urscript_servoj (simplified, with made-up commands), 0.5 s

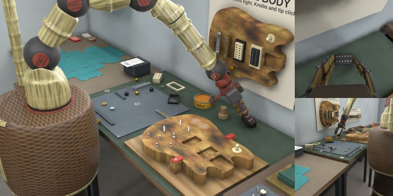R joints 17 36 43 64 25 3 -26, 801 -227 865, 54 -14 -83, -26 -97 0, 69. Torso joints 287. Base. Camera -166 -1270 1695, 38 79 -47, 90 -44 -2
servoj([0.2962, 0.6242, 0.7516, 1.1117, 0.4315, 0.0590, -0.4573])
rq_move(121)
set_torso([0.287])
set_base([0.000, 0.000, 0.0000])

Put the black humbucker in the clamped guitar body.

servoj([0.3421, 0.4724, 0.8679, 1.0952, 0.4524, 0.1873, -0.6479])
rq_move(139)
set_base([0.000, 0.000, -0.0002])
